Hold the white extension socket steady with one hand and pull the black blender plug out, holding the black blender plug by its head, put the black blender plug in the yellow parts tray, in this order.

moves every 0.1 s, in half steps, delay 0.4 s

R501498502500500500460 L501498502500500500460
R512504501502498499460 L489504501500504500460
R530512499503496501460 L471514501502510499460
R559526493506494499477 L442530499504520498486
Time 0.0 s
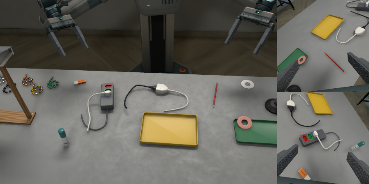C546 R416692501543568441443470424128e364708595 L598687487449566445436513575128e667699578

R588542488511490499500 L414546497505530497500
R610554484513488500500e526510439 L391560495505540497500
R625560483515486499500e539520421 L378566495505546497500
R633562482515486499500e552532410 L370570494507548496500
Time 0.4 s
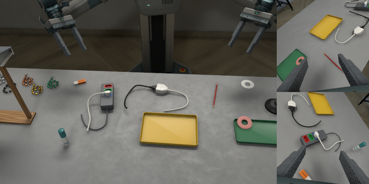C546 R419693501544568442444470423076e364707595 L596689487448566446438513577075e666699577

R636562483515484499500e563538405 L369572495507548496500
R639562484515484499500e572542405 L368572498507548496500
R637562484515484499500e581544405 L369572497507548496500
R639562484515484499500e587546409 L369570497507548496500
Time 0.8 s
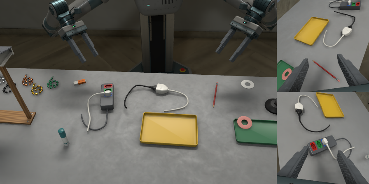C546 R435702498547572450449476418075e367708587 L580698485439569460455512589075e659704569

R637564484515484499500e593546412 L369570497507548496500
R636564483515484499500e598546419 L372570498507548496500
R636562483515484499500 L372570498507548496500
R634560484515484499500 L377570498507546496500
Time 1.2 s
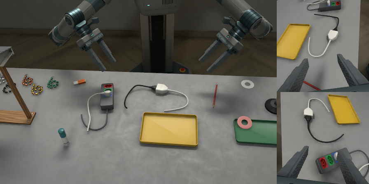C546 R456712495551576460455484412075e377714573 L559709484433571480479508598075e646709557

R631560485515486499500 L378566497505544497500
R614552487513488500500 L394560498505540497500
R593542490511490499500 L415546499504532498500
R564526494 L445530500502522499500
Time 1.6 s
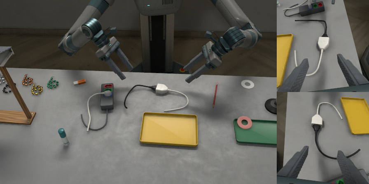C546 R477722492554579472463492407075e392721560 L539721483431573501506504600075e630711546

L470516501
hold
L496500502
R504498503500500500500
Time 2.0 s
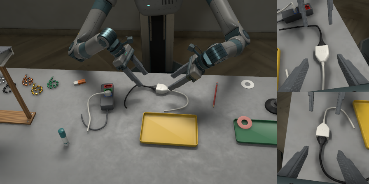C546 R494730490556581481470499405075e405725551 L523730483434573518527500596075e613711537

hold
hold
R501498502
hold
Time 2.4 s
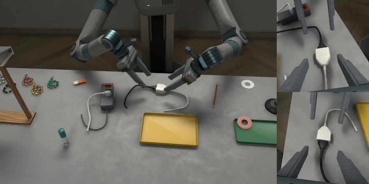C546 R497731490556581482470500405075e409726549 L521731483435573520530500595075e609711536

R501496502 L502496504
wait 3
R502500504 L499498503
R509508500 L493506504
R517518498 L484516508499500498500
R528530493 L474528510
R532538493 L466536512
R534542492 L464540513502498499500
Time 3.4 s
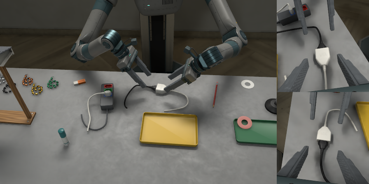C546 R497731490556581482470500405075e409726549 L521731483435573520530500596075e609711536

R532544493 L464540513
R530536494 L470534512500498500500
R522528496e524520504 L476524510e478520506
R514516497500500500500 L486514507
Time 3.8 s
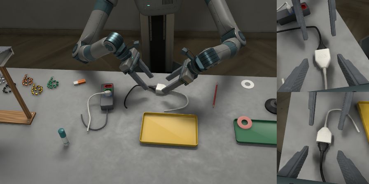C546 R500735489556581482470500404075e411728549 L517735484436574520530500595075e607712536

hold
hold
hold
hold
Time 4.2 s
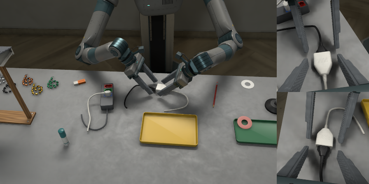C546 R505741488556581483470500404075e415731550 L512740485436574520529500596075e604716537

R501498502500500500460 L501498502500500500460
R501498502500500500460 L501498502500500500460
R501498502500500500460 L501498502500500500460
R501498502500500500460 L501498502500500500460
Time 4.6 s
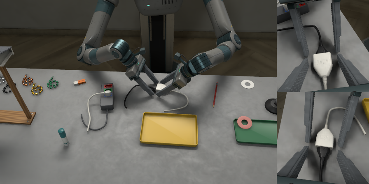C546 R506743487556581483470500404075e416732550 L511741486435574520529500596075e603717538

R501498502500500500465 L501498502500500500490
L501498502500500500490
L501498502500500500490
hold
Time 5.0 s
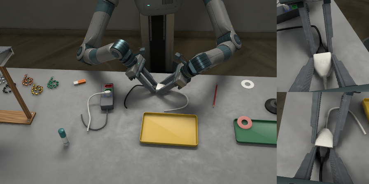C546 R506743487556581483470500404034e416732550 L511741486436574520529500596045e603717538

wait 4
R493498504 L503498501
R487498506
R479498508 L504498500
R476498510 L509498500
R471498510 L514498497
R471498510
R473498509 L521498492
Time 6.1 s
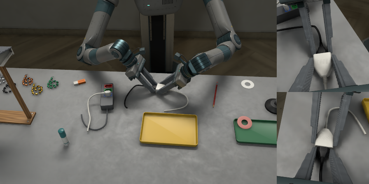C546 R505743487557581483470500404034e416732550 L511741486435574520529500596045e603717538

R477500507
hold
hold
hold
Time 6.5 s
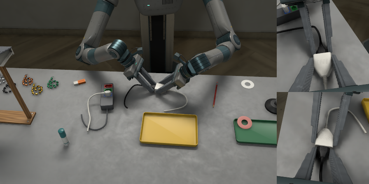C546 R504742488558580482471500404034e413732552 L510741486434573521530500596045e602718538

R501496502
hold
hold
hold
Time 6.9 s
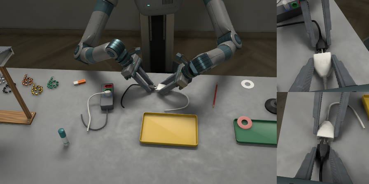C546 R501743489556581483471500404034e412732553 L513741485436574520529500596045e604717538

R501496502
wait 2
R486496507
R469496510
R457486512
R457474508
R474448493
R493426477
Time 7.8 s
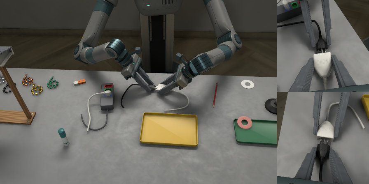C546 R500742489556581483471500404034e411731553 L512741485436574520529500596045e604717538

R507420470
R514428469
R511450481
L502498504
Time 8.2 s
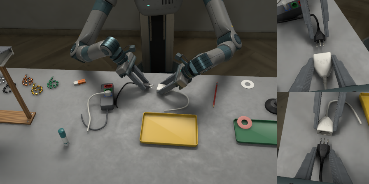C546 R494739490557581483470500404034e406729554 L512741485436574520529500596045e604717538

hold
hold
hold
L501498502
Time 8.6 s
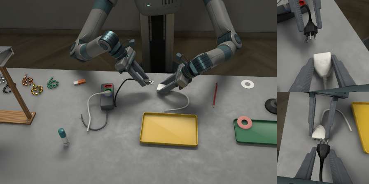C546 R495729485556581483471501404034e409723547 L513741485436574520529500596045e604717538

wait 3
R501500502
hold
hold
R510496484499502498500 L501498502500500500530
R521492465499506498500e532500480 L503496501
R537488435499510498500 L509490500
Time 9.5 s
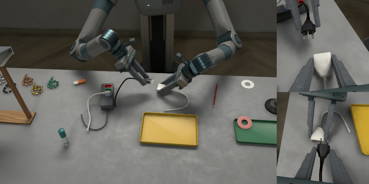C546 R495727485556581483471500404034e409722546 L513741485436574520529500596045e604717538

R550484411497514499500 L519478498
R561482392496518497500 L534460492
R567480383496520497500 L551442486500498500500
R569480377496522497500 L571424481499492498500
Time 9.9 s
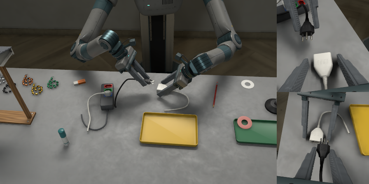C546 R496727483557580483470501405034e411722545 L512741485436574520529500596075e604717538

R568478376496522497500e595460443 L589410477499484498500
R570478375496522495500e598458446 L602404477498472496500
R570478375494522496500e600454449 L607404477498464496500
R570480375494524496500 L601412480500460496500
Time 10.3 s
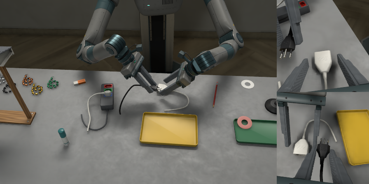C546 R505725468556580478463501407034e422718537 L517737484436574520529500596075e606714537

R568484376495524498500 L591424482500460496500
R565504382496522497500 L573440486500466496500
R558528392496520497500 L555454489500474496500
R542560422 L533472495
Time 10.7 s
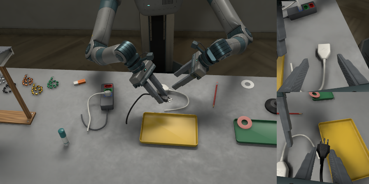C546 R515723448555578472453501412034e436712528 L531723480435575511517500599075e617708537

R524586453495510498500
R509588478496506500500 L504494500500498500500
R501576493
R500558500
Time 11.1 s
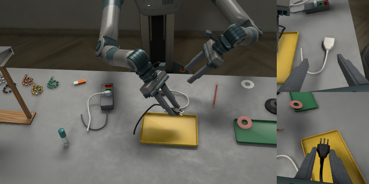C546 R526722430553577465443501418034e451703522 L544713477436577499498500600075e627703540

R499544503e513522509 L499498503
R499528503
R499516503
hold
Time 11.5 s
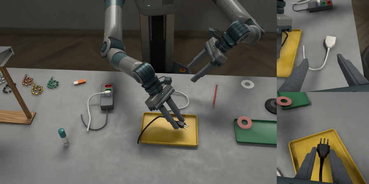C546 R529735423552577461440500420034e456706523 L546712477436577497495500600075e628702541

hold
hold
hold
hold
